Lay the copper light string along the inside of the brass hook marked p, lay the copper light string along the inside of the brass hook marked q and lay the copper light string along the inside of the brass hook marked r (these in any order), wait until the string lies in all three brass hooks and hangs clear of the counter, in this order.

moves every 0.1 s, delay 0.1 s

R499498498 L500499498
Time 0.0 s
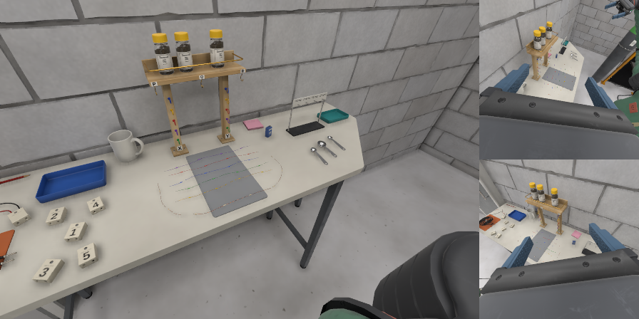C539 R572500378425541553549480585110e686554281 L401502331570536562565503424110e324591248

R500498498 Le497496495
Le490488482
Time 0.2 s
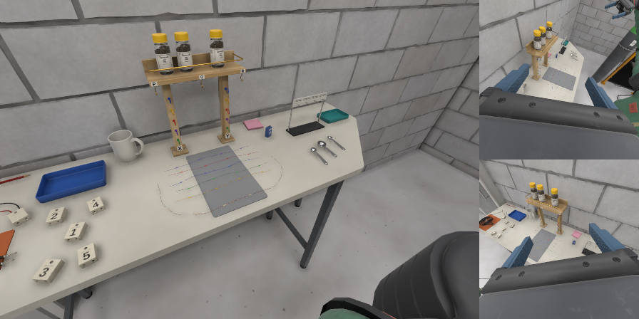C539 R572499378425541553549480585110e686554281 L402502331570536561565503424110e324591248

Le486482474
Le486480472
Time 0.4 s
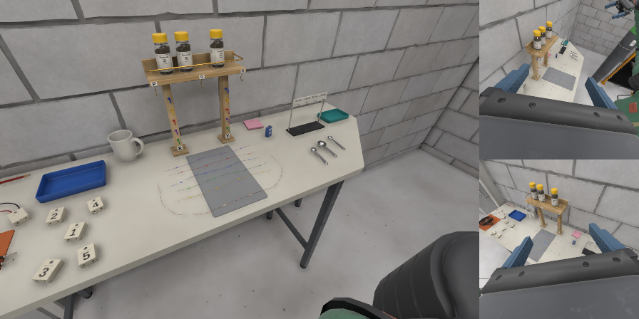C539 R572500378425541552549480585110e686554281 L402502331570536561565503424110e322589244

Le488480474
Le489479474
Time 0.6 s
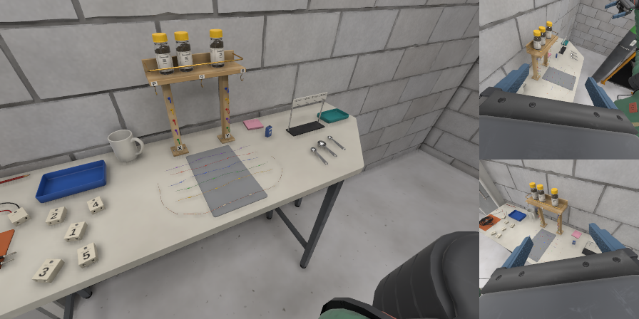C539 R572499378425541553549480585110e686554281 L402502331570536562565503424110e319584238

Le492483480
hold
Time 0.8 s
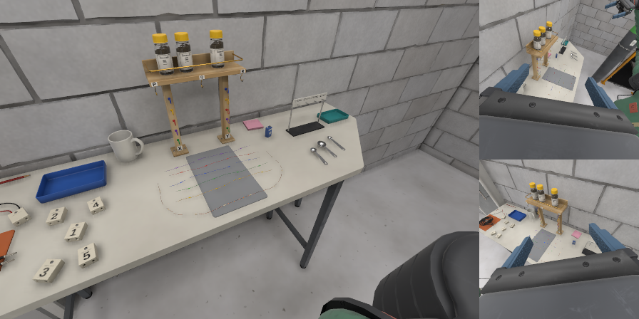C539 R572500378425541553549480585110e686554281 L402502331570536562565503424110e315578231

hold
hold
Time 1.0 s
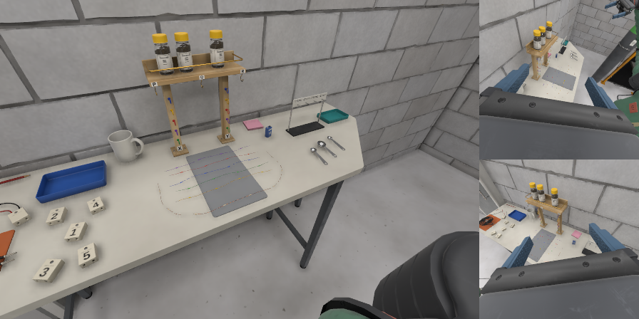C539 R572500378425541553549480585110e686554281 L402503331570536561565503424110e315577230

R493510503498503499500 L507510502498496500500
R486522508496506499500 L517522506495491500500
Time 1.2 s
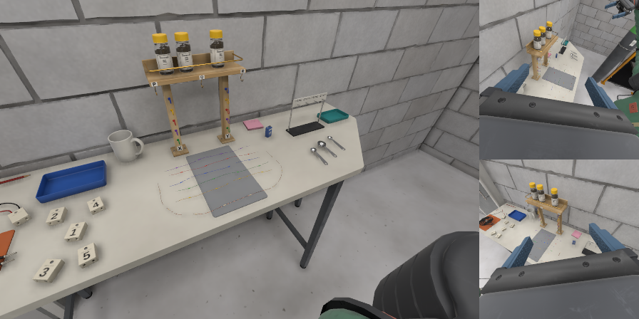C539 R572500379425541553549480585110e686554281 L402503331570536562565503424110e315577230

R480535513494509498500 L526534509493486499500
R478540515493511498500e498489510 L530539510492484499500
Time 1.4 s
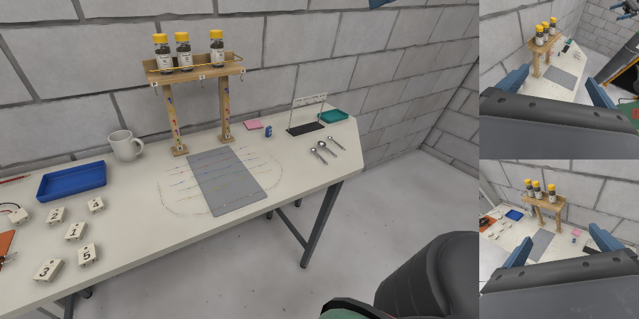C539 R569506381429543555553483583110e686553281 L406509333565539565571500429110e315577229

R477544515492512498500e496488515 L530543511491483500500
R478544515492513498500e496489518 L529543511490482500500
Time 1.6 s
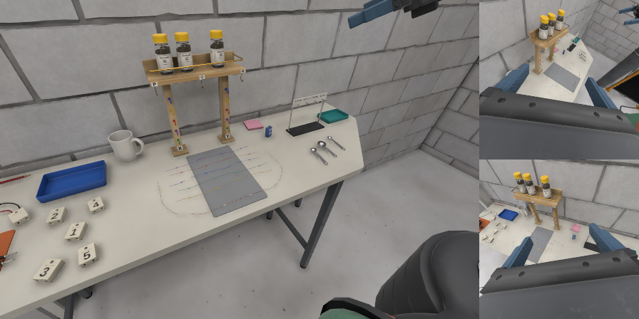C539 R564515385434548558560487579110e686550282 L413517336558542570579495438110e315576229

R480544514492513498500 L528543510490482500500
R480543512492512498500 L526542509490483500500
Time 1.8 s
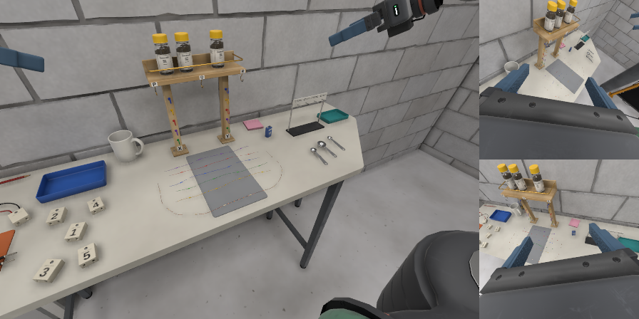C539 R560524388440552561567490574110e685548285 L418526338548547574586491449110e315575231

R481543511491512498500 L525543508490482500500
R482543510491512497500 L524542507491482499500
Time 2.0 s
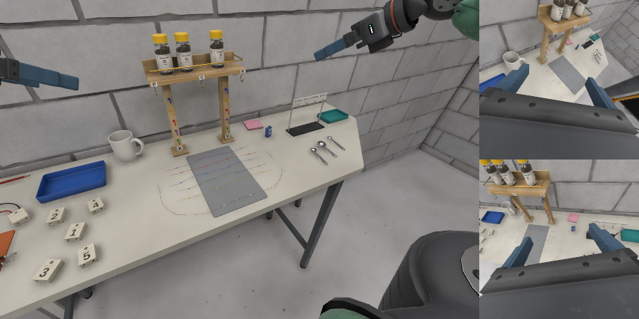C539 R556534391446556562573494568110e684546288 L424536341539553575591488461110e316574236

R484541508492512497500 L521540506491483499500
R484542507492512498492e488504536 L520542505490483500492
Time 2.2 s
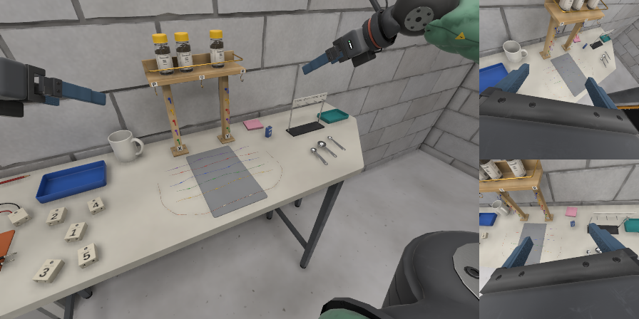C539 R553543393452561563578497562110e682545294 L429545342530557576595485474110e318574242

R486540505492512498500e488509536 L518540505490483500500
R487541504492512498480 L518541504490482500480
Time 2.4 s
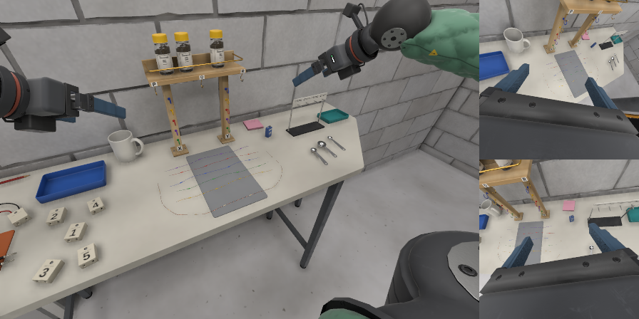C539 R549552395458565563583499556110e680545300 L433553344521563575598484487105e321575249

R488540502492512497500 L516539504490482500500
R489539501492512497488 L515538503490483500488
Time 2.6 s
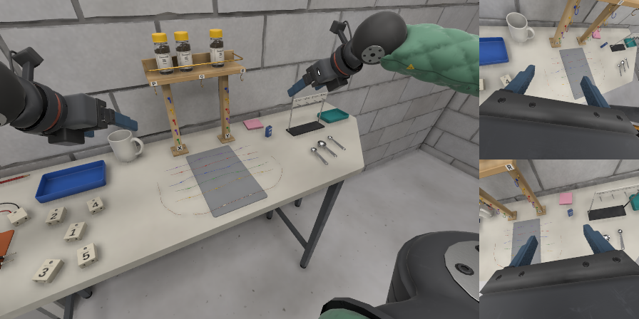C539 R546562396467571562589501546090e677547309 L437564345509569572598483504090e327577261

R489539499492512498500 L513539502491483500500
R490540497492512498488 L512540501491482500488e521510532
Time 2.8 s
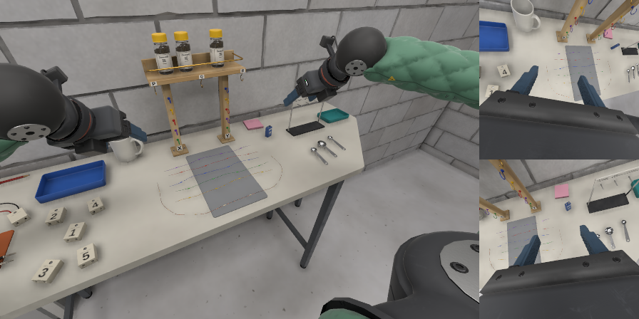C539 R545569396471574561591502540078e675548312 L439570346503573568598483514078e329578264

R492539496492512498500 L511538500490482500500e516495528
R493538495492512497488 L510537500490483499488e512480523
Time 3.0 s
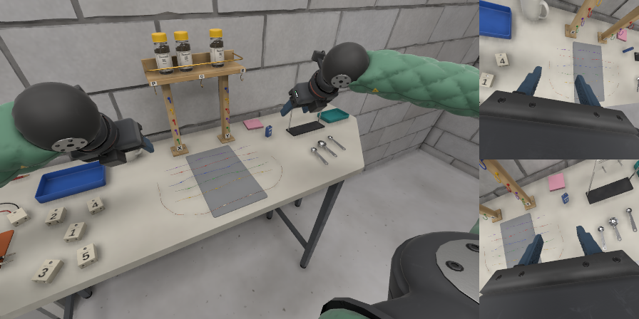C539 R543577396477578559595503532066e673550318 L442578346494577563595484527066e333580271

R494538494491512497500 L508536499490483499500e508473519
R494538492491512498488 L506538498490483500488e511471520
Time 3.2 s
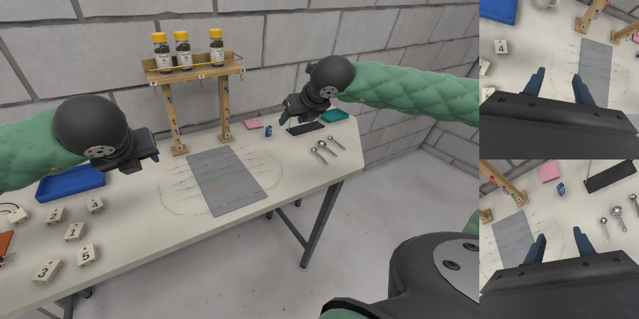C539 R542586395484581556597503524054e670553323 L444586346488581557591486540054e336576275

R496538491492512498500 L505537498490483500500e511472520
R497537490492512498500 L504537497490483499500e513474519
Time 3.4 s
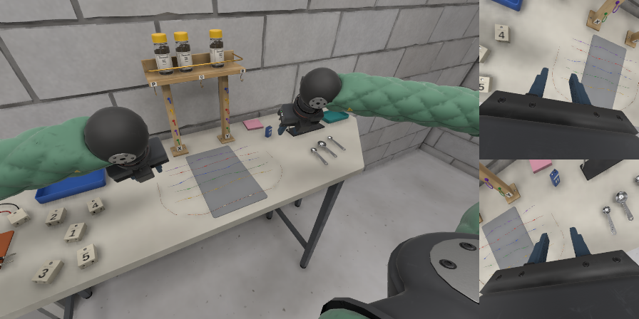C539 R541594394489585552599503515042e667556328 L445595346481585549585490551042e338571279

R498537489492512497500 L503536496490482499500e512475518
R498534489492512498500 L502532496491483499500e513475517
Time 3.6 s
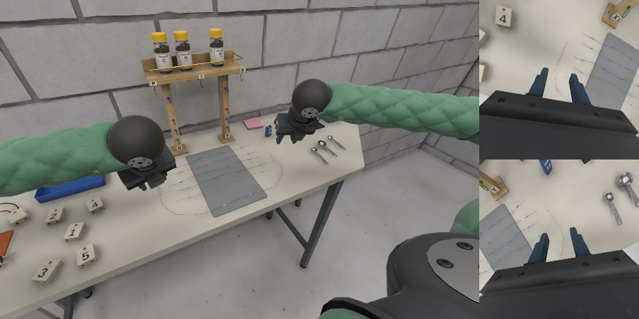C539 R540604392496589546600502504042e663560333 L446605346475589538576494565042e341562285

R499530490493510498500 L501528496492486500500e511477515
R500521492495507499497 L500520497494490500497e509480511
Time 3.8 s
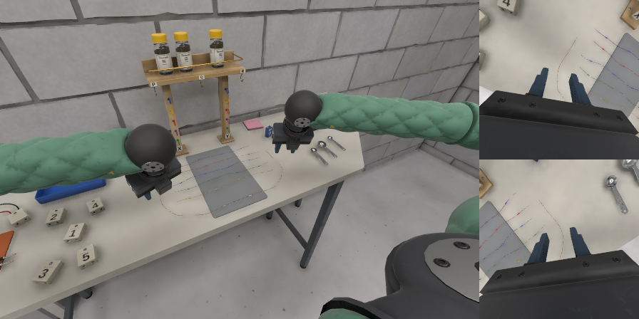C539 R540610390500591542600501498042e662561335 L446610345472591532570497572042e342560286

R500511494497504499500 L499511497496494500500e506489507
Re496506505
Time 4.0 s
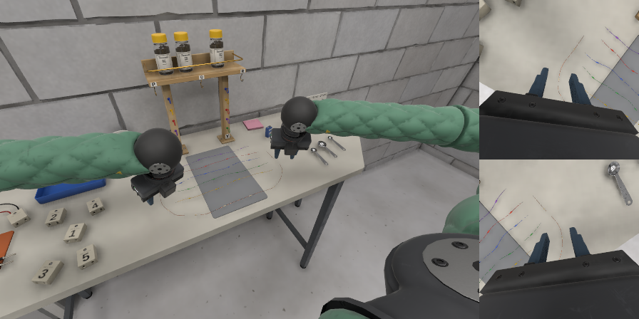C539 R540614388503592539600500493039e661563337 L446614345469592525565501576039e345554289

L500498498
hold
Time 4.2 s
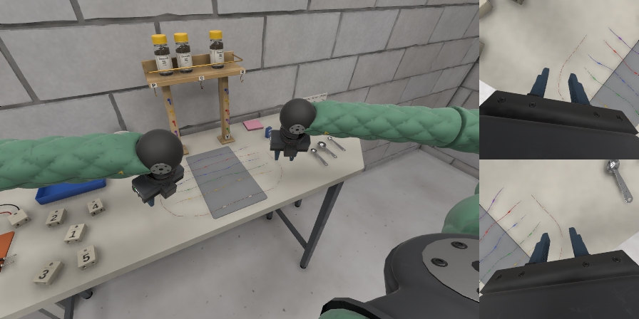C539 R540614388503592539600500493039e660563337 L446614345469592525564501577039e345554289

hold
R500499499
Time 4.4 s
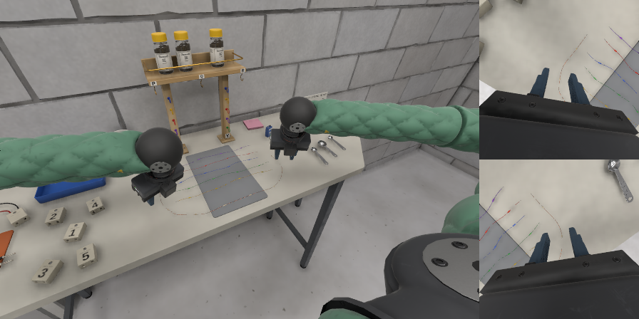C539 R540614389503592539600500493039e660563337 L446614345469592525565501576039e345554289

hold
hold
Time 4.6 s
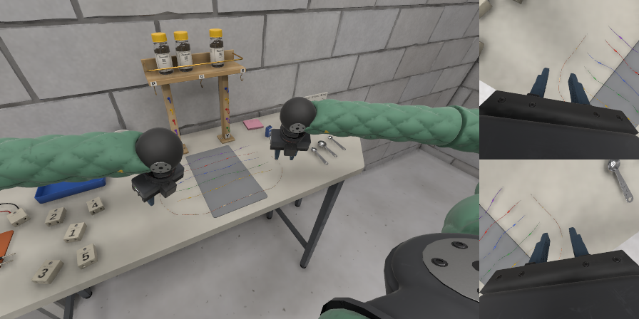C539 R540614389503592539600500493039e660563337 L446614345469592525565501576039e345554289

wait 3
R499497498 L500498498
hold
R499497498 L499498498
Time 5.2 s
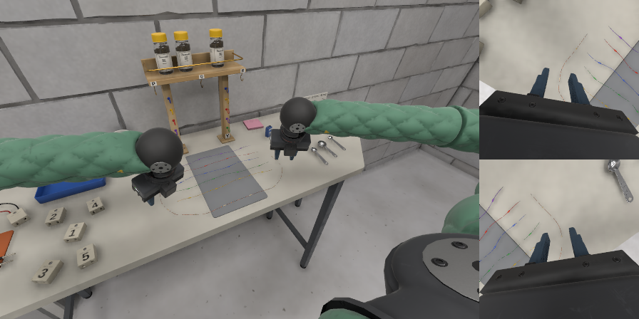C539 R540614388503592539600500493039e660563337 L446614345469592525565501576039e345554289

hold
hold
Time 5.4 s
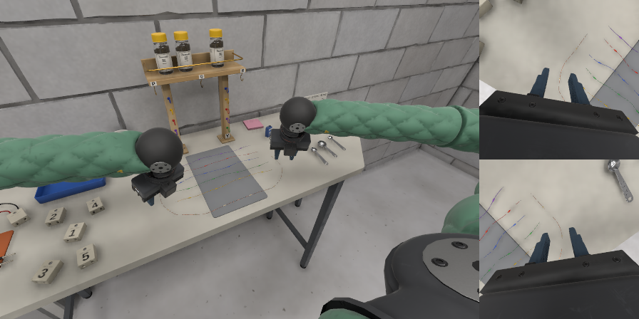C539 R540614388503592539600500493039e660563337 L446614344469592525565501576039e345554289

R500506501500500500488 L500507502500499499488
R501515504500499500481 L501515504500499499481e503510504
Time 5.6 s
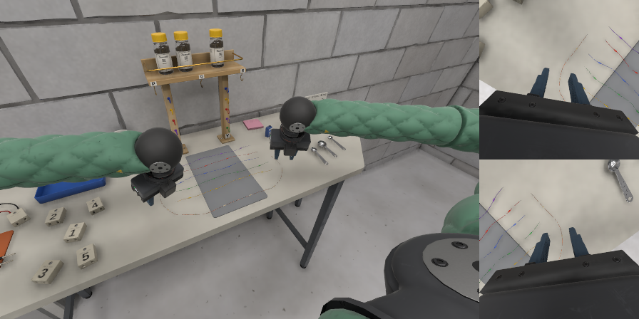C539 R540614388503592539600500493039e660563337 L446614344469592525565501576039e345554289

R501523505e499504502 L501523505500499499500e504514504
R501524503e498506502 L501524504501499499500e504516504
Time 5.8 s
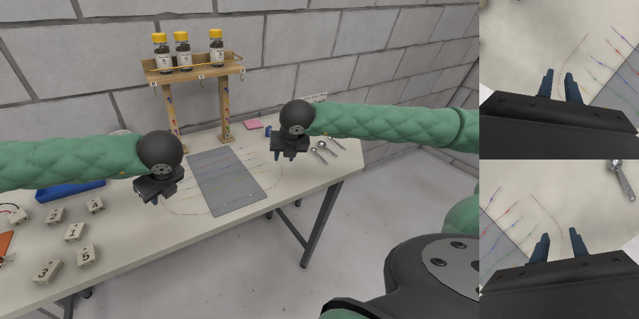C539 R540618390503592539600500494023e660564337 L446618346470592525564500577020e345557290

R499521501 L500523501
R499516499 L500515499
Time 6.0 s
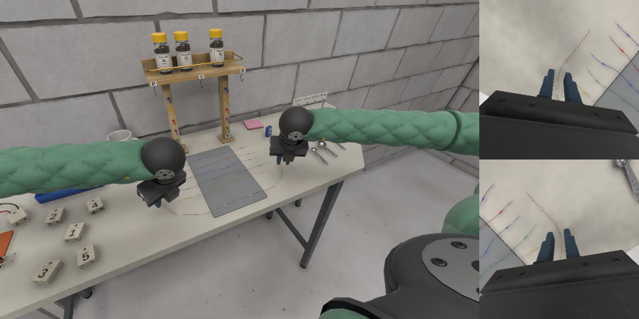C539 R540622390503592539600500494020e660564337 L446622347470592525563500577020e345559290

R499507499 L500507499
L500502498
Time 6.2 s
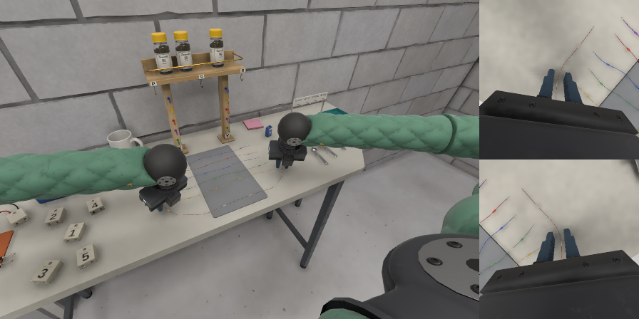C539 R540626390503592539600500494020e660566337 L446626347470592525563499577020e345561289

hold
hold
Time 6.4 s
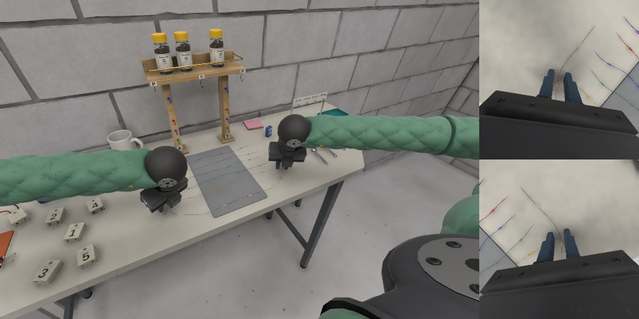C539 R540626391502592539600500494020e660566338 L446626347470592525563499577020e345561290

R500500499500500500480 L500500499500500500480
hold
hold
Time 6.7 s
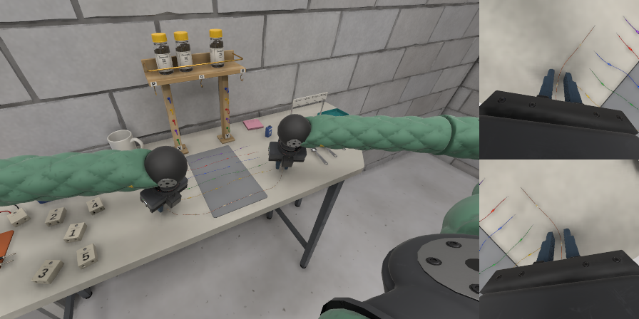C539 R540626391502592539600500494020e660566338 L446626347470592525563499577020e346561290

R500500499
R500498499 L500499500
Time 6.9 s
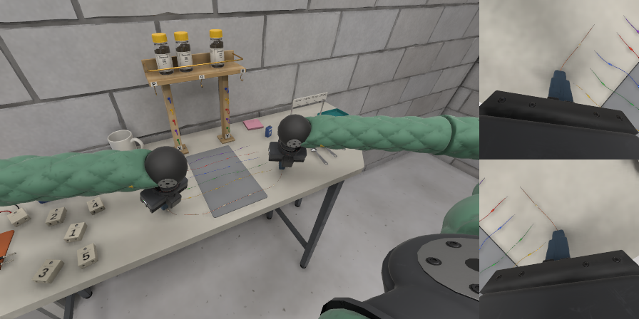C539 R540626391502592539600500494000e660566338 L446626347470592525563499577000e346561290

R500491499 L500491500
R500480500 L499480500500499500500
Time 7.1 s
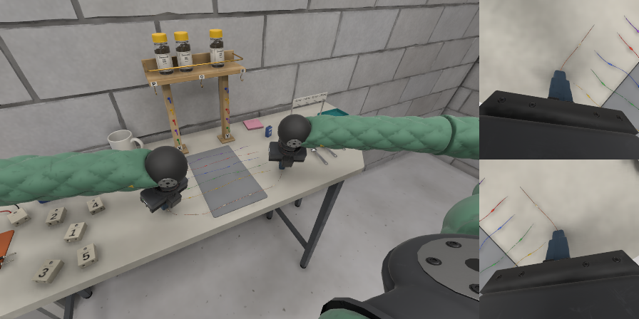C539 R540626391502592539600500494000e660566338 L446626347470592525563500577000e346561290

R499466500 L499466500
R499457501501501500500e497499504 L498458500501498500500e500477500
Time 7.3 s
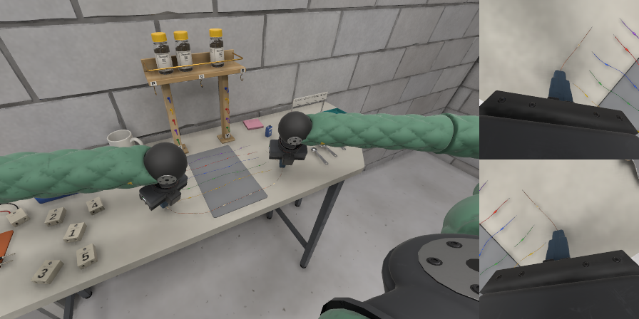C539 R540622391502592539600500494000e660564337 L446622347470592524563500578000e345558289

R499449504501504501500e495495507 L495450502502496500500e500472499
R499447507501506502500 L493447504502493499500e500472498
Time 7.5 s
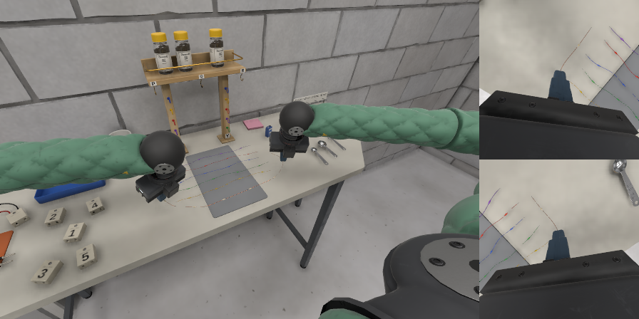C539 R540612391503592540600500493000e660563338 L446612347469592525561499579000e345551289

R498446511502508502500 L492447506503490499500
R498448513502511502500 L489448508503488500500e501471498
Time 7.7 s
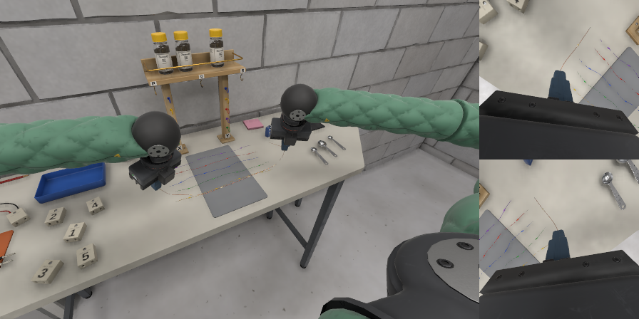C539 R540604393503592540599502489000e659562338 L445604348469592525558498581000e345549289

R498447517502513503500 L487447510504486500500e504455496
R497449518503514504500 L486449511505484500500e505449494
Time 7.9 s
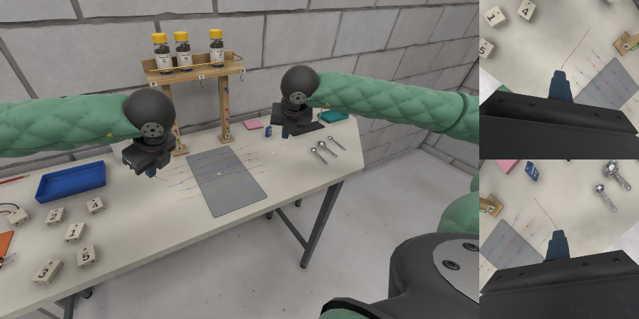C539 R539591397505591541598504480000e656562343 L442591351467591524549495587000e345537287

R496450521503515504500 L485449514505483500500e507439490
R494452524503515504500 L484453516505483500500e512434488
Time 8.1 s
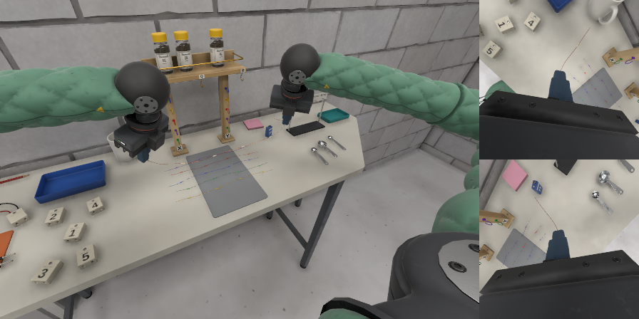C539 R539584400506591542596507473000e655561345 L440583353465591523541493591000e346531286

R491454528503513503500 L482453521505484500500e511446489
R489456531503512503500 L481456525504487499500e513458492
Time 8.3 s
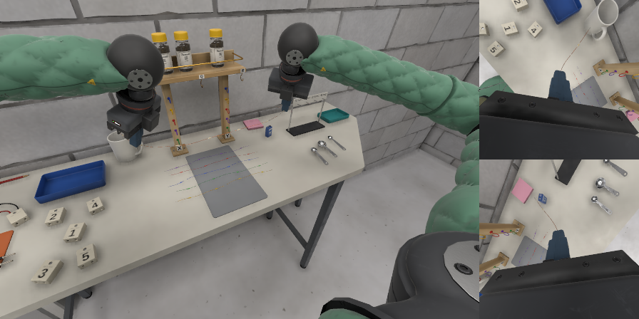C539 R538572406508590543591511461000e647561353 L436572357461590522527489596000e349512282

R487463532502508502500 L480464528503491499500e513466495
R486470531501504501500e472495524 L481470528502495500500e511477499
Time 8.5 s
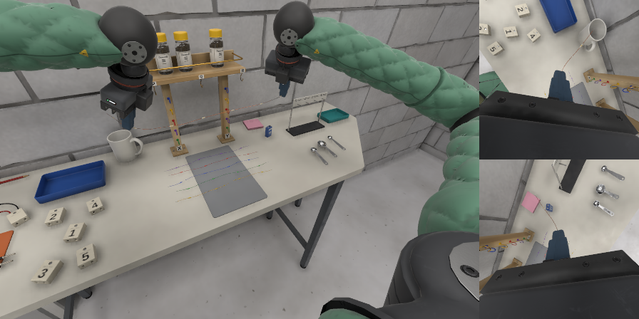C539 R535563413509590544588513454000e640561358 L432563363460590520519487597000e351504279

R489479525e479490517 L485479523e508492504
R492487519e485494512 L489487517
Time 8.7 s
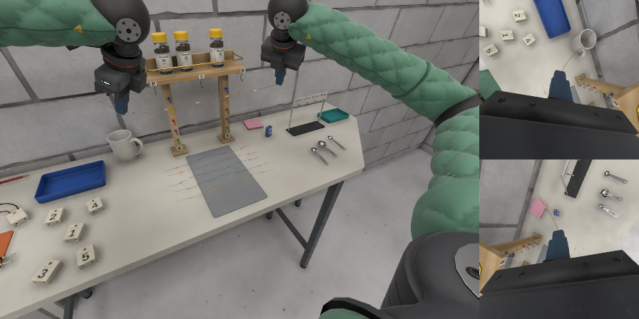C539 R533559418510590543587514452000e638560360 L429559368460589520516486598000e352502279

R495492510e489498508 L493492510
R498496503501500500500e495502504
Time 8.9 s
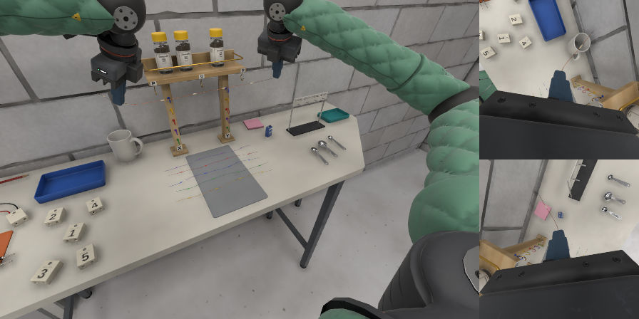C539 R532556422510590543587514452000e636558362 L427556372460589520516486598000e353501279

Re497501502
hold
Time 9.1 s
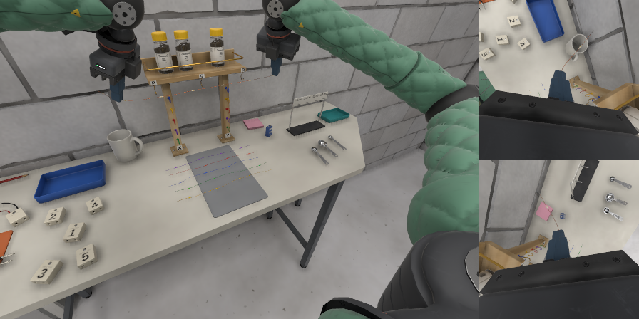C539 R531556423510589544587514452000e635558363 L427555373460589520516486598000e353501279

R499498498
hold
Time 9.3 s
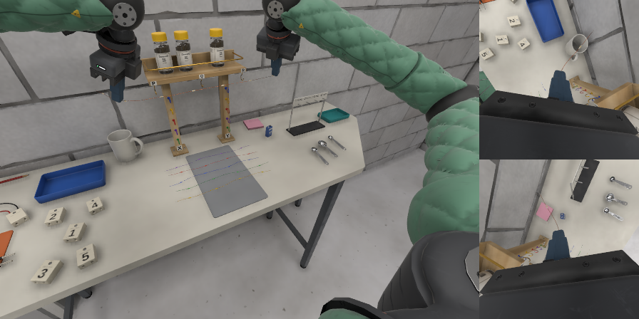C539 R531556424510589544587514452000e635558363 L427555373460589520517485598000e353501279

hold
hold
R500498498
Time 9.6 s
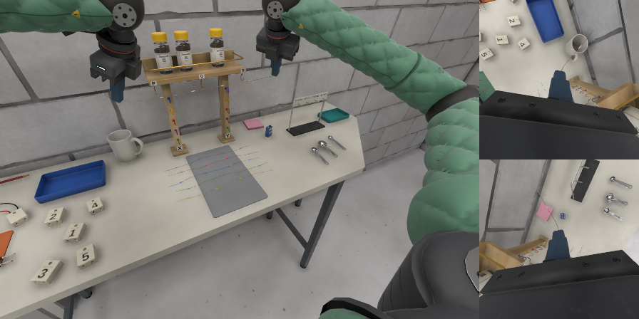C539 R531556423510589544587514452000e635558363 L426556373460589520517485598000e353501279

R499498500 L499499500
R496497508 L495498508
R491497517 L491498517
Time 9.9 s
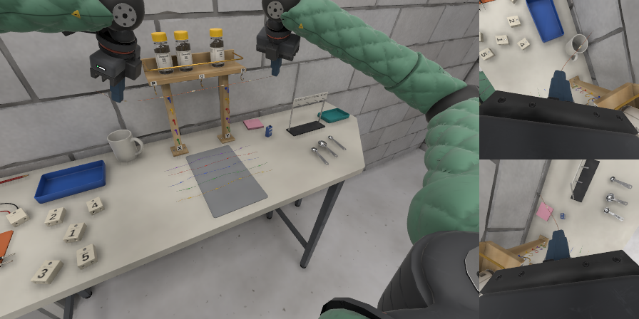C539 R531556424510589544587514452000e635558363 L426556373460589520517485598000e353501279

R488498522 L489499523
R487498523501501500500 L488499524
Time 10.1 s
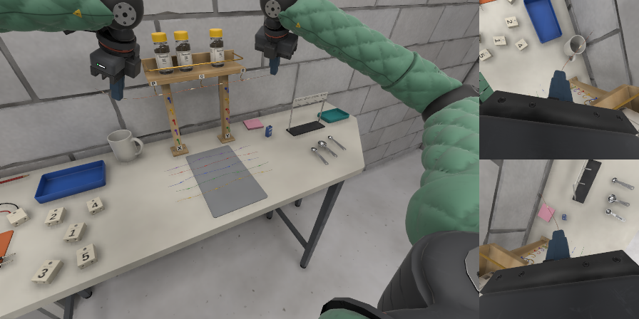C539 R530555427510589544587514452000e632558365 L425555377460589520516485598000e353501281

R490497519 L490499520
R492497515501500500500 L492498515
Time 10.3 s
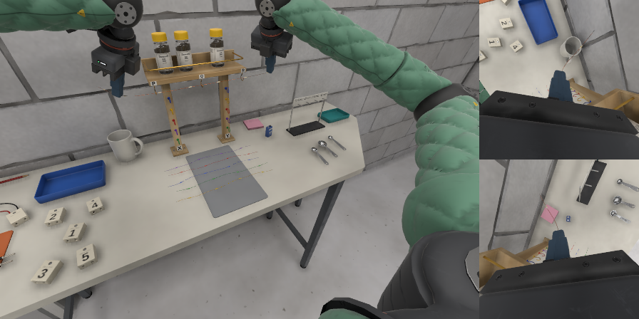C539 R527556432510589544586514452000e629558367 L423556382460589520516486598000e354502282

R494498512 L493499511
R494500509 L494500509
